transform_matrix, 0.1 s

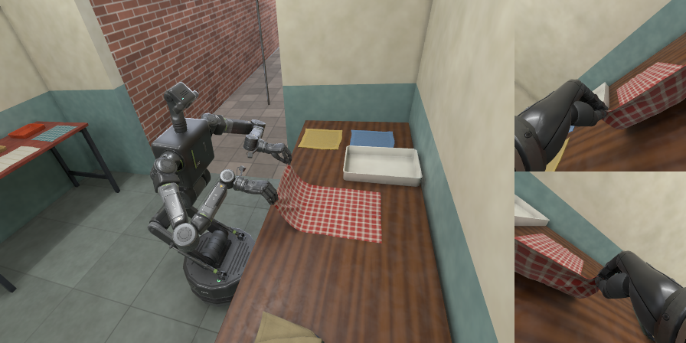R 501 -146 164, 57 0 -82, 82 0 57, 0, tips 18 52 120, 17 60 126, 4 52 123, -12 50 122, -28 53 109. L 501 141 163, 58 0 -82, -82 0 -58, 0, tips 14 -43 124, 22 -51 126, 3 -49 126, -13 -47 122, -27 -49 110. Base. Camera 825 -1017 986, -33 75 -58, 94 31 -13
right matrix: 0.005 0.818 0.575 0.501 1.000 -0.003 -0.005 -0.146 -0.002 0.575 -0.818 0.164; gripper: 0.000; thumb: 0.018 0.052 0.120; index: 0.017 0.060 0.126; middle: 0.004 0.052 0.123; ring: -0.012 0.050 0.122; little: -0.028 0.053 0.109
left matrix: -0.001 -0.817 0.576 0.501 -1.000 0.001 0.000 0.141 -0.001 -0.576 -0.817 0.163; gripper: 0.000; thumb: 0.014 -0.043 0.124; index: 0.022 -0.051 0.126; middle: 0.003 -0.049 0.126; ring: -0.013 -0.047 0.122; little: -0.027 -0.049 0.110
base: 0.000 0.000 0.000

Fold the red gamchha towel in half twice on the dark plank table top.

right matrix: 0.005 0.870 0.493 0.517 1.000 -0.003 -0.005 -0.146 -0.003 0.493 -0.870 0.180; thumb: 0.019 0.071 0.108; index: 0.020 0.038 0.117; middle: 0.005 0.047 0.121; ring: -0.012 0.051 0.122
left matrix: -0.001 -0.869 0.494 0.516 -1.000 0.001 0.000 0.141 -0.001 -0.494 -0.869 0.179; thumb: 0.019 -0.078 0.105; index: 0.018 -0.029 0.115; middle: 0.005 -0.039 0.120; little: -0.028 -0.050 0.110
